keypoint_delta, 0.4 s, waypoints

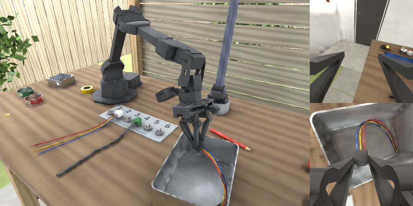R 102 332 425, 5 95 -32, -62 -22 -75, 25. L 691 252 267, -35 28 -89, -94 -4 35, 66. Camera 1273, -1 46 89, 100 1 0

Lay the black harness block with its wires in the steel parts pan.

R499545484483502502505505512 L500500500
